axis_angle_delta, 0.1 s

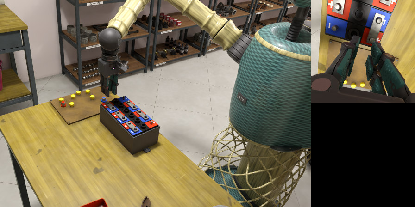R 729 -227 154, 0 0 -100, 95 30 0, 23. Base. Camera 999 798 835, -36 -74 -57, -92 37 11

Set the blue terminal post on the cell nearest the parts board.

position: -0.4 -5.1 -0.5; rotation: -0.03 1.00 -0.09 0.1
base: 0.0 0.0 0.0
